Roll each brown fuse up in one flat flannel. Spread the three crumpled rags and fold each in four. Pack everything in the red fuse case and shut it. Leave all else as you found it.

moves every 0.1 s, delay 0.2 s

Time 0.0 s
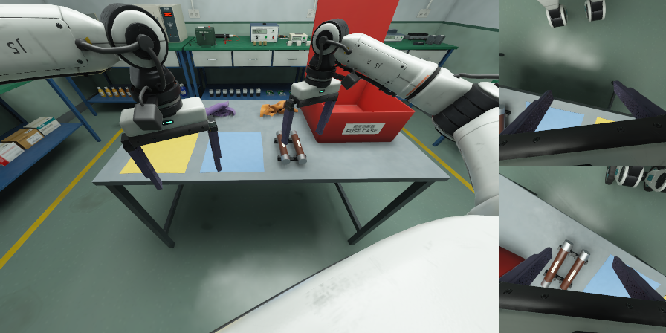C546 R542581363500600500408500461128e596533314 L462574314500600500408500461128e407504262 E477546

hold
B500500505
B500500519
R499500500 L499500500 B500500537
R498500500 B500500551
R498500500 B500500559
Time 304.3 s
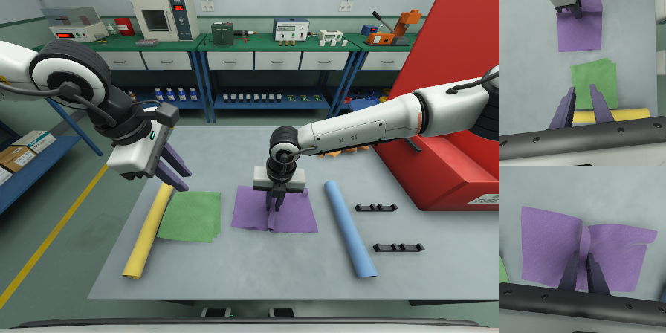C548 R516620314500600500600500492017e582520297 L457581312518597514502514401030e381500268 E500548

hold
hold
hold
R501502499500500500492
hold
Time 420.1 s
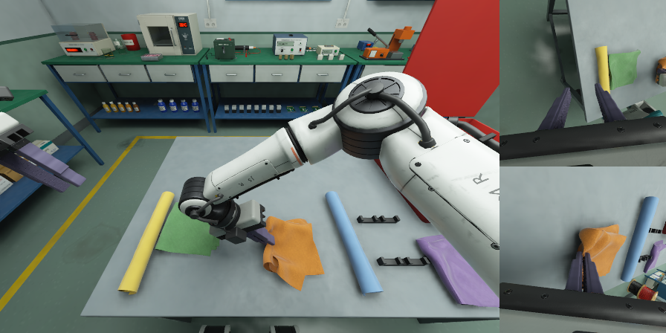C545 R512618295559581500581441499003e536524297 L388579314537593500593463499051e361531241 E500545

hold
R501499500499500500510
R503498500499500500521
R505497500
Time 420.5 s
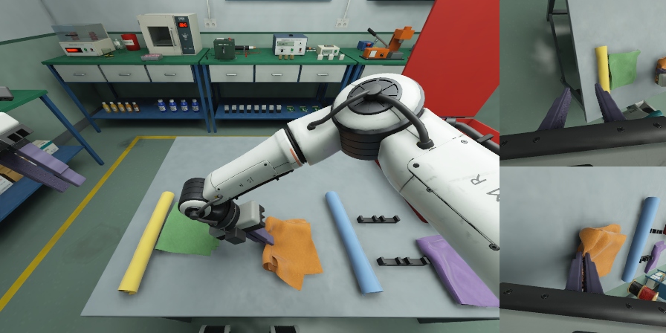C545 R512618295558581500581442499003e537524297 L388578314537593500593463499051e361531241 E500545

R505496500
R501493500
R497490500
R493487500
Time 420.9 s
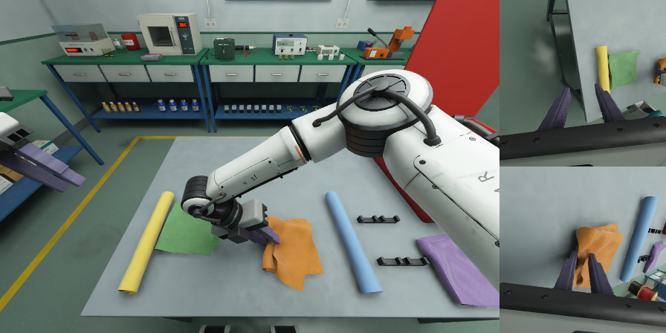C545 R514616294558581499581442500024e539522297 L388578314537593500593463499051e361531241 E500545

R490485500
R488483500
R487481500
R487482500
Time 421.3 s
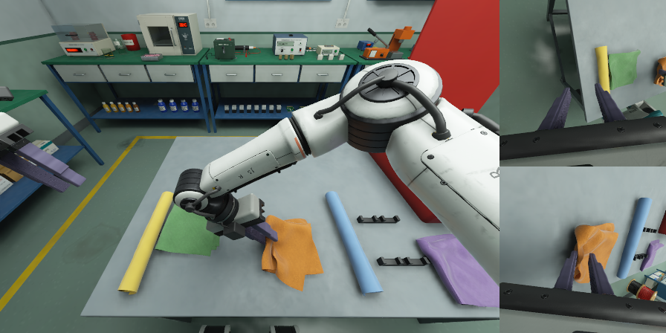C545 R511610295558581499581442500024e537519296 L388578314537593500593463499051e361531241 E500545

R488483501500500500503
R488483501500500502500
R488484502500500505506
R489484505501500509500
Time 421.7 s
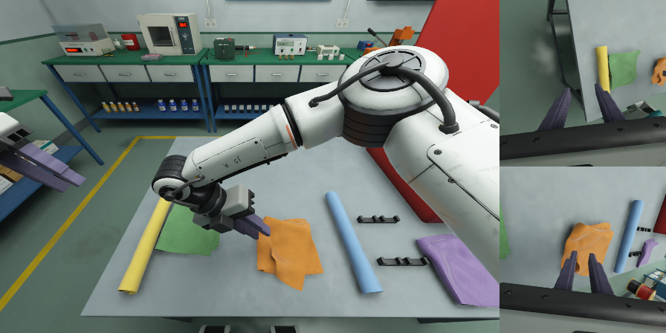C545 R505602295558581499581442500024e534516295 L388579314537593500593463499051e361531241 E500545

R489484506500500513506
R489484507500500515500
R489485508500500517503
R489485508500500517500
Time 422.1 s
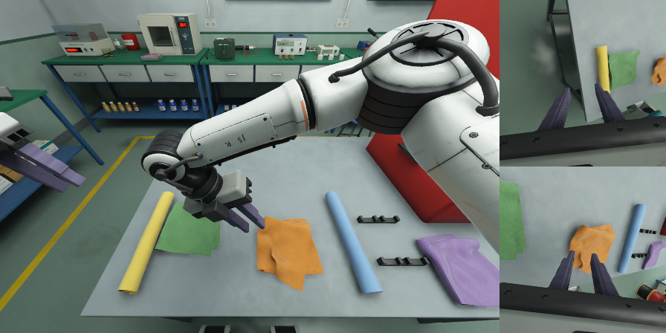C545 R500595297544590500590456499033e543510295 L388578314537593500593463499051e361531241 E500545

R490486507500500516504
R492489506500500513500e525494500
R494492505500500510500e519496499
R496496503499500506500
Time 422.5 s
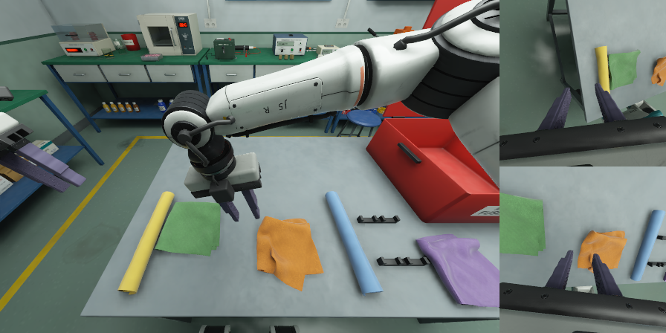C545 R495589300521598500598479499040e555507296 L388578314537593500593463499051e361531241 E500545

R499499501
hold
hold
E500507
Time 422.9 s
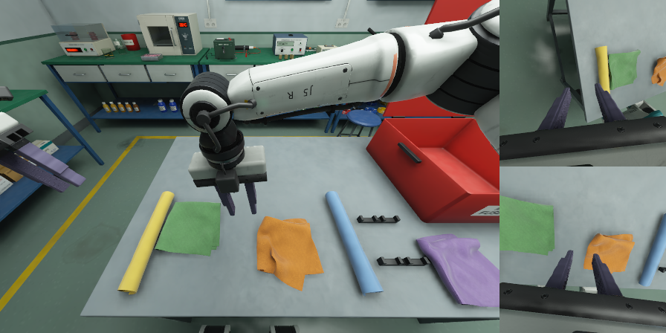C545 R494587301514599500599486500040e558507296 L388578314537593500593463499051e361531241 E500545

E500525
E500542
E500545
E500531
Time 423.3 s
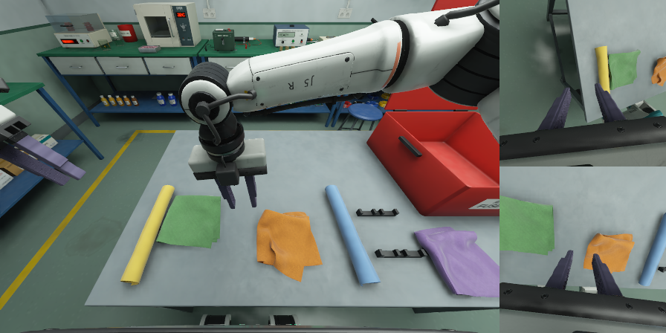C550 R494585303514599500599486500040e558505297 L388577316537593500593463499051e361529242 E500550

hold
hold
hold
hold
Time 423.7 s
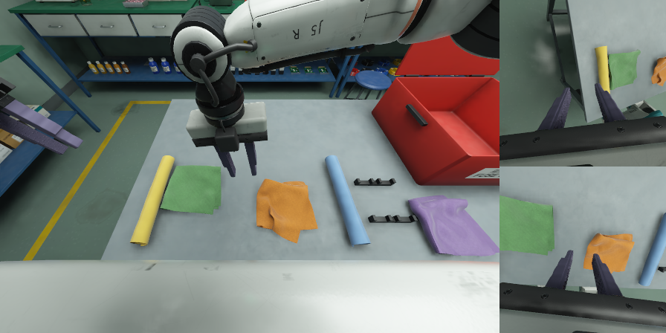C556 R494583305514599500599486500040e558503299 L388574318537593500593463499051e361527244 E500556

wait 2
R505508492499500500490
R511516484498501500480
R515521480498501500500
R516523478498500500469
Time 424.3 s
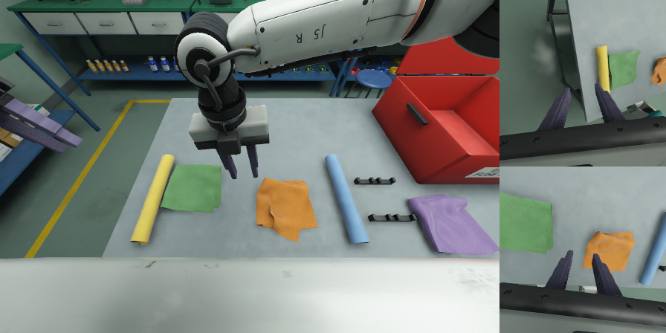C556 R496587301514599498599486499040e560504300 L388575318537593500593463499051e361527244 E500556

R517524477497500500500
R516524477497501500491
R514524480497501500500
R511523484
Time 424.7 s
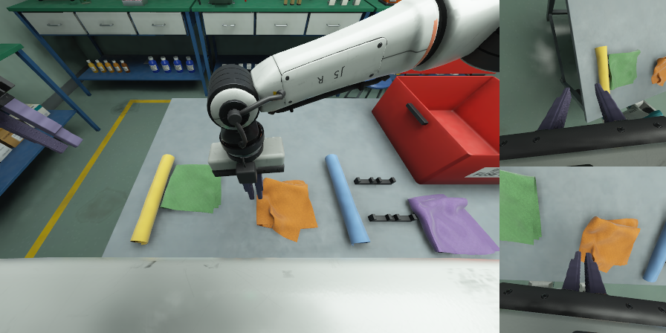C556 R504597291514599495599486499000e566508300 L388574318537593500593463499051e361527244 E500556

R507523488
R504522492
R503522493
R503520494
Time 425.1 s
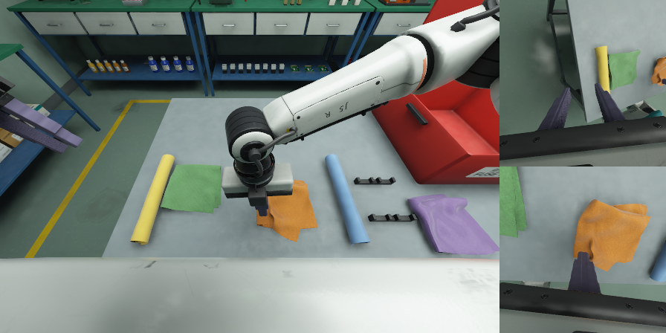C556 R507607285514599493599486499000e567513302 L388574318537593500593463499051e361527244 E500556

R502516495
R503511497
R506505499
R510502500
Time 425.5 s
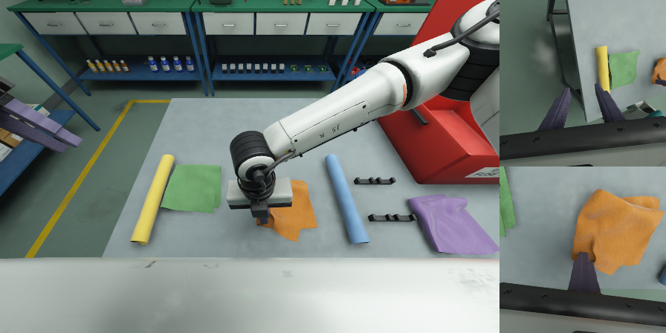C556 R508615283514599493599486499000e566518302 L388574318537593500593463499051e361527244 E500556

R513500501
R515500500
R518500500
R519500500e518494496
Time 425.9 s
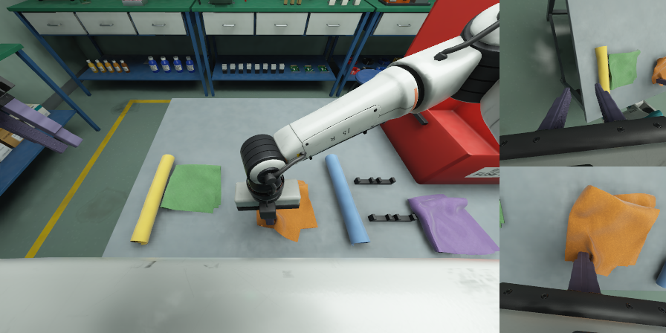C556 R514615283514599493599486499000e571517302 L388574318537593500593463499051e361527244 E500556

R519500500
R518500500
R518500501
R517500501
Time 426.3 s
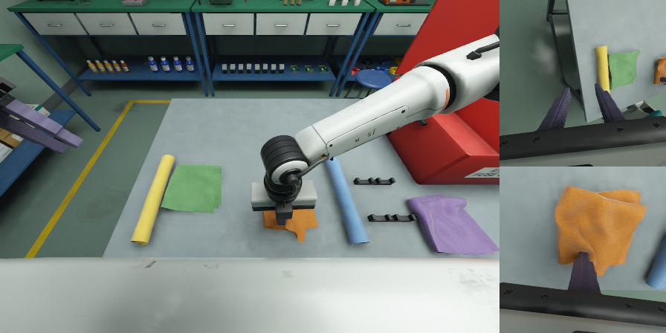C556 R522616283514599493599486499000e579516300 L388575318537593500593463499051e361527244 E500556

R516500501499500500500
R517500502498500501500
R517500503
R517500504499500501500
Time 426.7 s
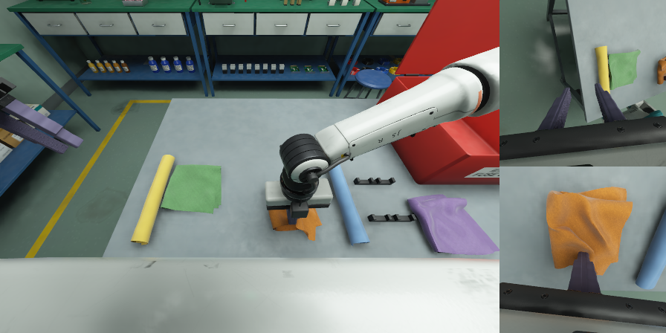C556 R529616284513599492599487499000e588516296 L388575318537593500593463499051e361527244 E500556

R516500505499500501500
R515501505499500502500
R514501505499500502500
R512499505500500502500
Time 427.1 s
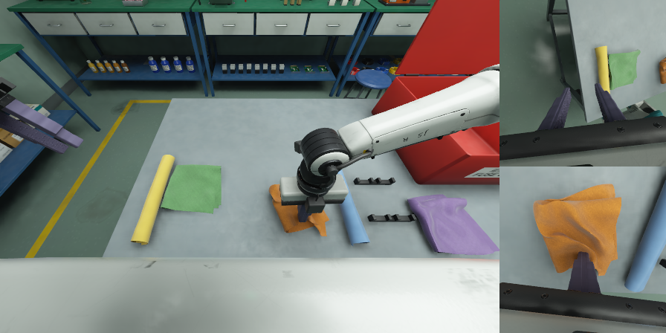C556 R536616286510599490599490499000e597516292 L388575318537593500593463499051e361527244 E500556

R511495507500500502500
R510490509501500504500
R509484511501500505500
R509478512502500506500
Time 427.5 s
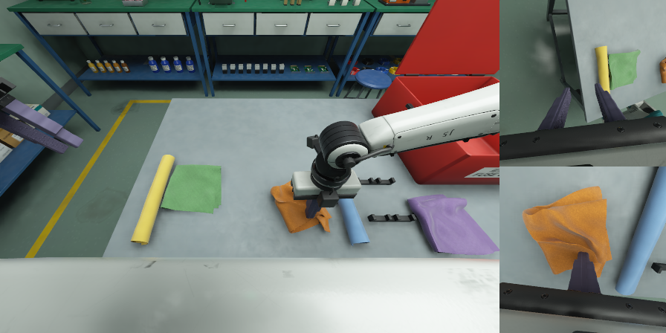C556 R542614289505599490600494499000e606515286 L388575318537593500593463499051e361527244 E500556

R508475513502500507500e522490475
R507475512502500507500e519492476
R506479511502500505500
R505484508501500504500
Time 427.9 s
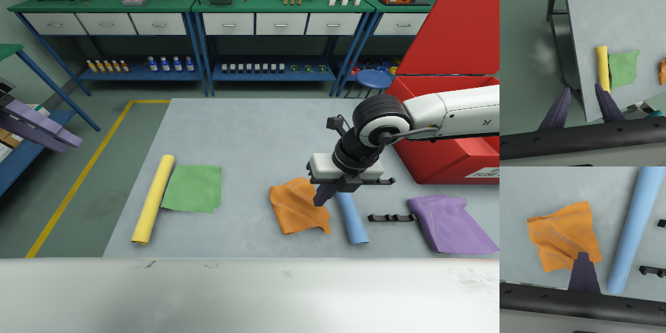C556 R545603294495600494600505499000e616512275 L388575318537593500593463499051e361527244 E500556

R503491505
hold
hold
R500500500
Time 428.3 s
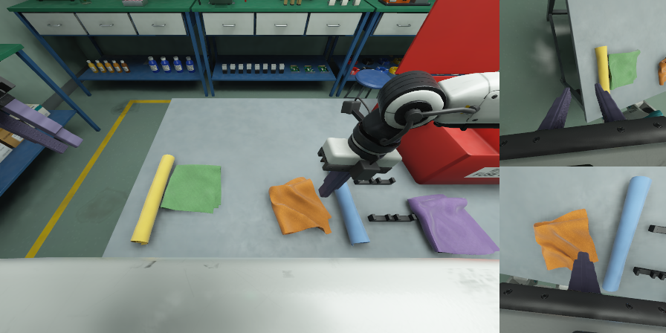C556 R546598297491599494600509499000e619512271 L388575318537593500593463499051e361527244 E500556

E498500
E485499
E460497
E429495
E398492
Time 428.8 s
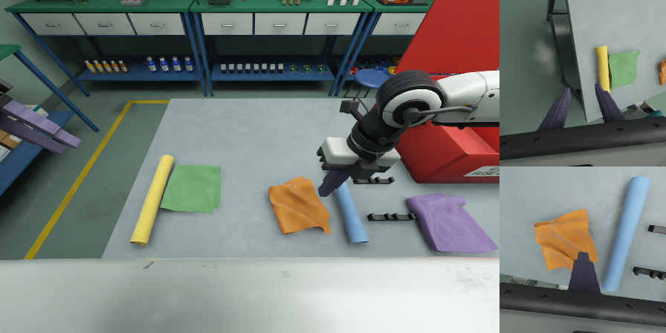C556 R544598298492599494600508503000e617512275 L385575314537593501593463503051e361527240 E498556

E373490
E356489
E348489
E351489
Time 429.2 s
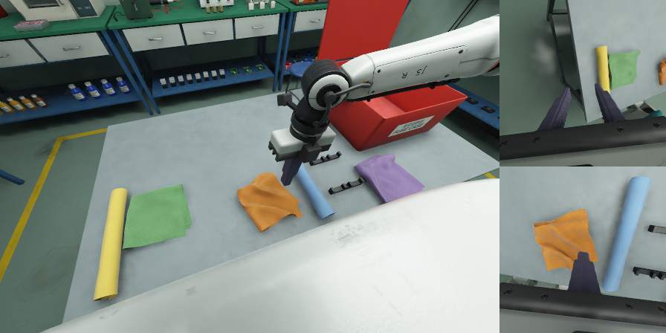C554 R511599311495599491589508546000e586512322 L360575256533593517582463543051e371528179 E472554

R500500500500500501500 E363489
E385491
E414493
E448496
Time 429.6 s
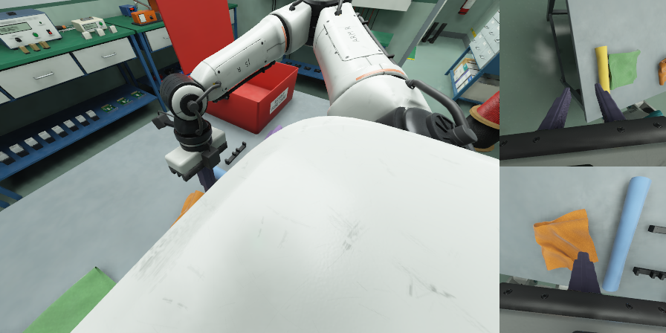C551 R460600303501599490544509589000e515514356 L372576169516593534541463583051e427529113 E436551

hold
hold
hold
hold
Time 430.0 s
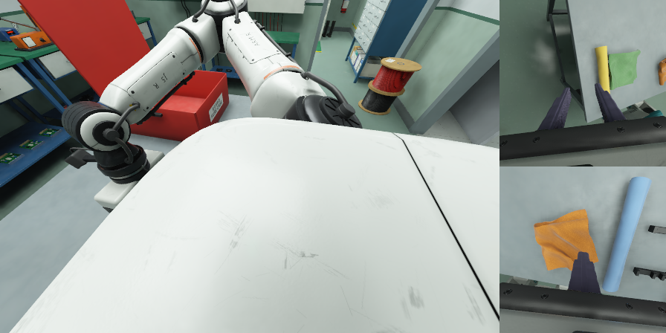C550 R444600291503599490522509597000e485514357 L390577141508593536520463591051e456529099 E422550

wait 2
E501500
E513500
E535501
E565502
E596502
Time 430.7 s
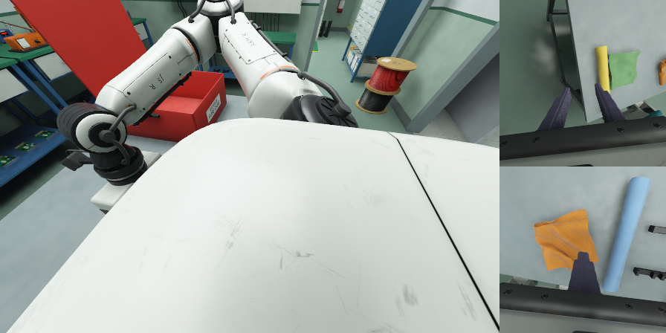C550 R445600293503599490524509597000e488514357 L388577143509593536522463590051e453529100 E424550

E623503
E643503
E654504
E657504
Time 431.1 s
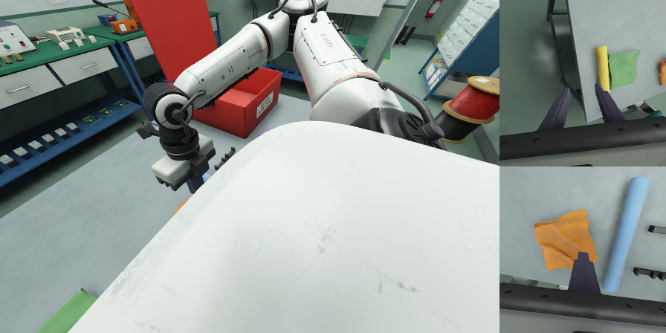C551 R476600309498599490562509578000e541514350 L362577196523593529557463573051e404529130 E448551

E651503
E636503
E612502
E583502
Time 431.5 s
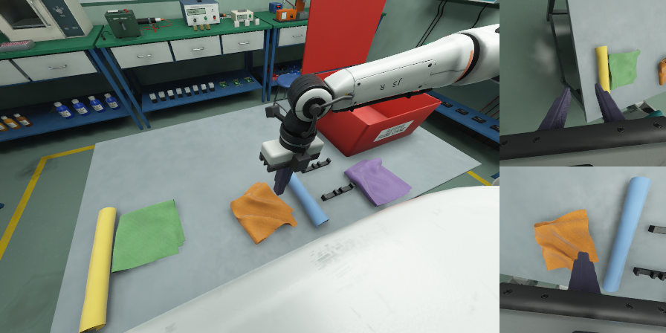C552 R530600305492599493597509522000e607513296 L371576289536593508590463521051e362529211 E487552

E550501
hold
hold
hold
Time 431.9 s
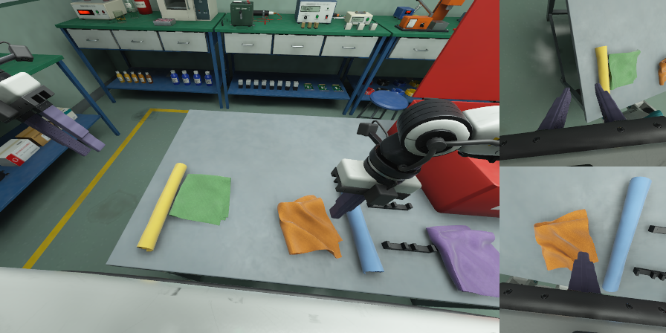C552 R554600289490599496599509487000e623513254 L399576329537593495592463488051e364528259 E507552

hold
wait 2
B499500501
B491500506
B478500516
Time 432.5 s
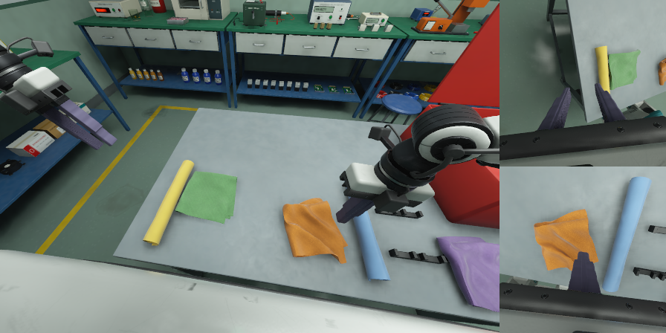C552 R555600288490599496599509486000e623513252 L401576331537593495592463487051e364528262 E508552

B467499524
B467499524
B479500516
B493500510
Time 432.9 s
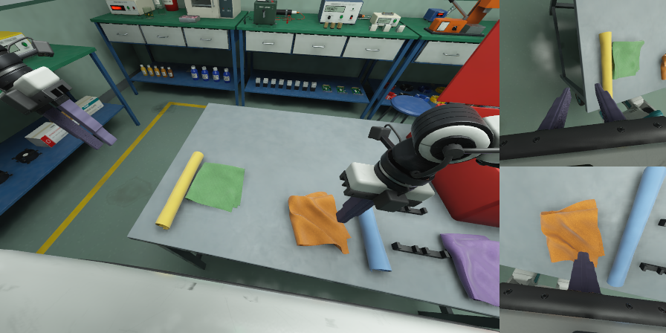C552 R555600288490599496599509486000e623513253 L401576331537593495592463487051e365528262 E508552

B500500518
B500500535
R498499499 L498500498 B497500550
R498499500 B496500557
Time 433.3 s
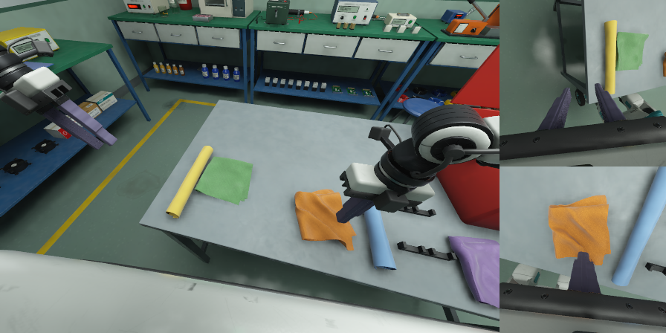C552 R555600288490599496599509486000e623513252 L401576331537593495592463487051e364528262 E508552

L499500499 B496500555
B496500546
B497500530
L501499501
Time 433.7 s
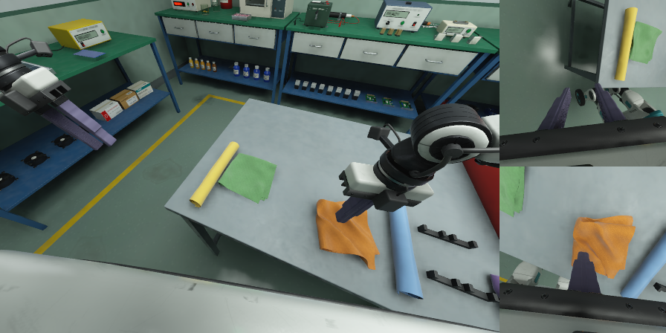C552 R555600288490599496599509486000e623513252 L400576330537593495592463487051e364528261 E508552

R502501500 L502500502
hold
R500500499
hold
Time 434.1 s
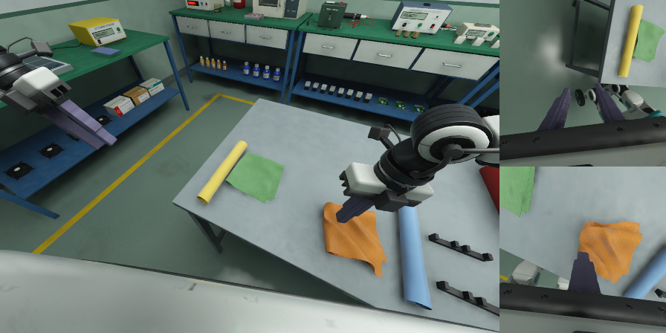C552 R555600288490599496599509485000e623513252 L401576331537593495592463487051e364528262 E508552

hold
hold
R492496506501502500510 L504501503500501499497
R483491513503503500514 L508502506500501499497
R477489518504504500500 L510504509500502498500
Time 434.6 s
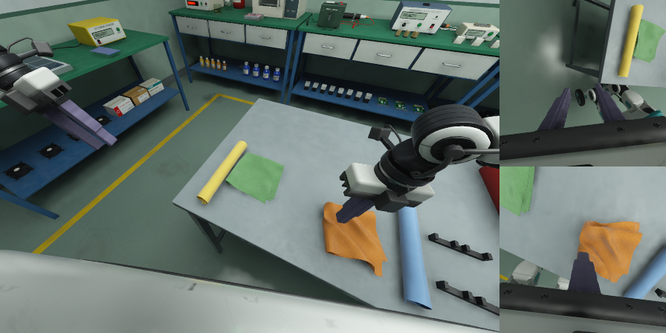C552 R555600288490599497598509485000e622513253 L401576331537593495592463486051e365528262 E508552

R475489520504505500512 L511504510500502498500
R473490520503505500500 L512503510501502498500
R472493520502505500504 L513503510501502498500
R470497520502504500500e474491525 L514503511500502497500
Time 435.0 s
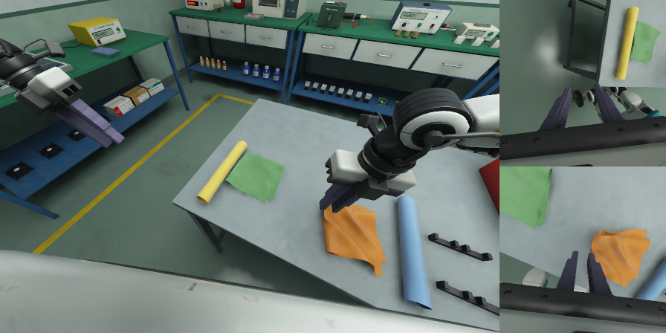C552 R544595296491600503597510479020e614509263 L406578335539592493590460484048e367528267 E508552

R468500521502504501503e471493525 L515504512500502497500
R466500523502504501500 L515505512501503497497
R463501525501505500503 L516505512501503497497
R461502526501505500500 L516504513501502497500
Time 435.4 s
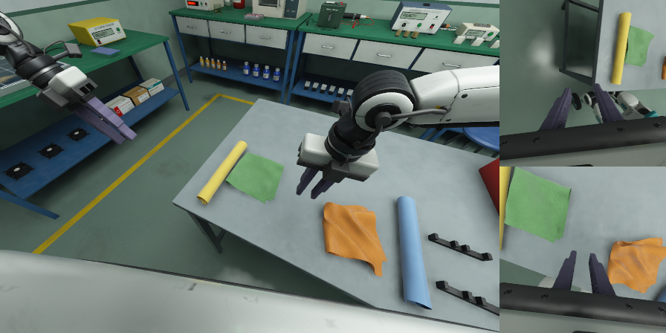C552 R531594305491599505596510473027e601506275 L412579340543590492588457480048e370529273 E508552

R459502526501504501504 L516504514501503498500
R459502526502504501500 L516504513501503498500
R459502526502505501503 L516504513501503497500
R460502526502504501500 L516505513501503496500
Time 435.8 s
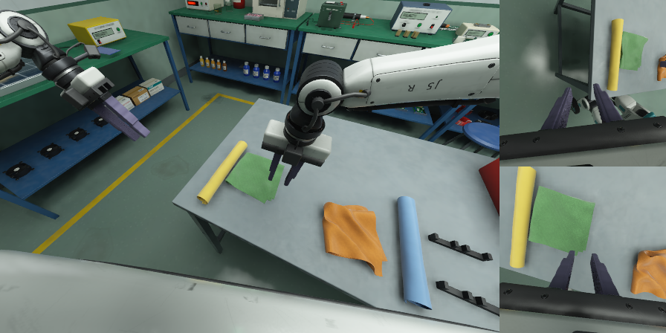C552 R513594317491599507594510466034e584507285 L419581346546588491585453476045e374530279 E508552

R461503525501504501503 L517505514500502497500
R463504524501504500500 L516504513501502497500
R466504522501503500504 L516504513501502497497
R470504519502502501500 L515504512501502497500
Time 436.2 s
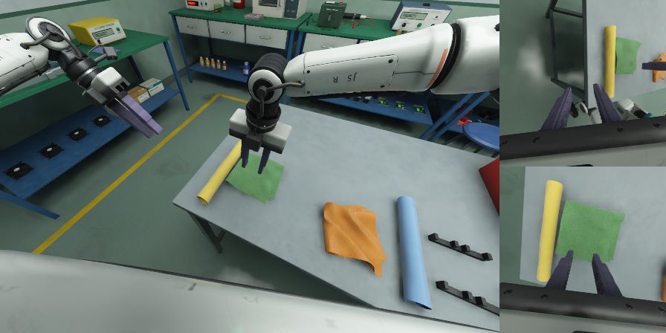C552 R496596328491599508591511460040e565512291 L426583351550586490582449472045e379531285 E508552

R475504516502502501503 L515504512501502498500
R480504514 L514504511501502498500
R484505510501501500500 L513504511501502498500
R488508507 L513503511501502498500
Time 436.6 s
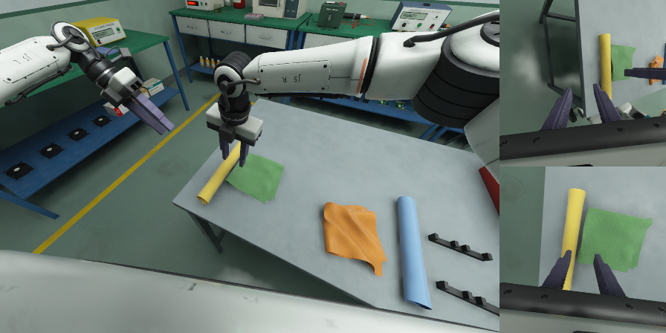C552 R483598336492599510590512457047e551516293 L433585357553584489579447469042e384532291 E508552

R491511505 L512503510501502498500
R493514504 L511503508501502498500
R495516503 L510503507500501498500
R496516502 L508502507500501498500
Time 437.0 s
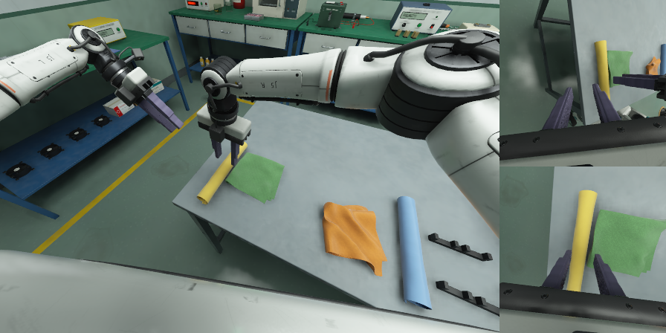C552 R478602339492599510589512457047e545521293 L438586361555582488576444466042e390533296 E508552

R497512502 L507502506
R498507501
L501500501501500500500
hold
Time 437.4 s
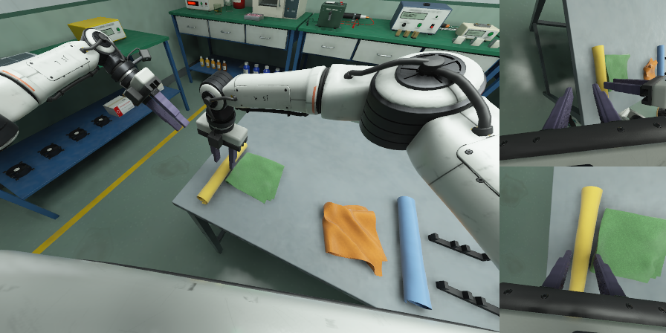C552 R476608339492599510589512457047e543524293 L442587364557581487574443465042e393534298 E508552

hold
R499501501500500501500
R499504501
R499506501
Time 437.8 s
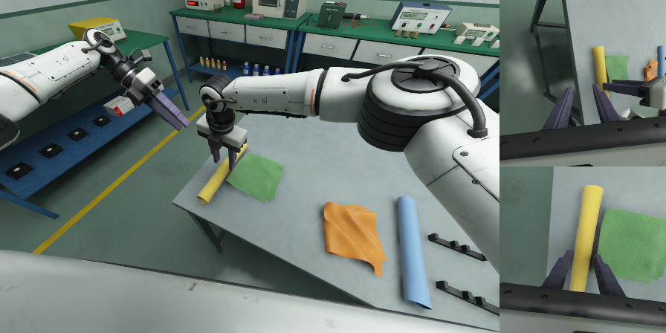C552 R476608339492599510589512457047e543524293 L442587364557581488574443464042e393534298 E508552

R498507500
R498509500
R499511501
R499513501
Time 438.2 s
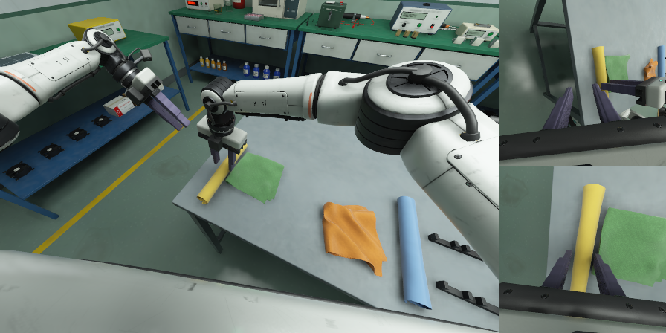C552 R475611340491599510589513457047e542526293 L442587364557581488574443464042e393534298 E508552

R499514501
R499511500
R499509500
R499505500
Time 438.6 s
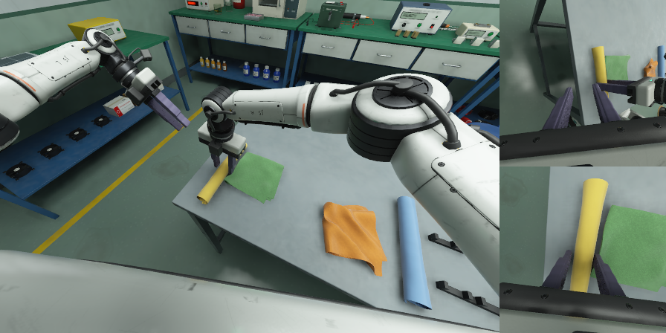C552 R475616340491599510589513457047e541530293 L442587364557581488574443464042e393534298 E508552

hold
hold
hold
R501500500500500500484
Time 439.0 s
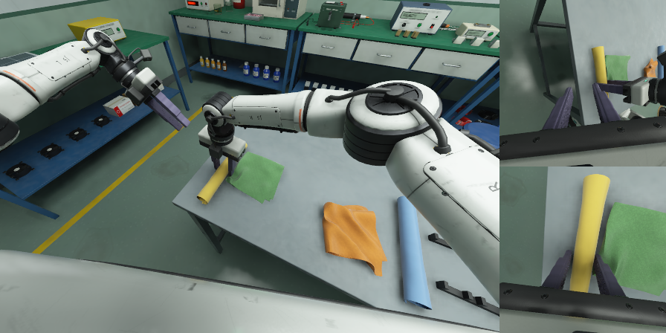C552 R475618340491599510589513457047e541530293 L442587364557581488574443464042e393534298 E508552

hold
hold
hold
hold
hold
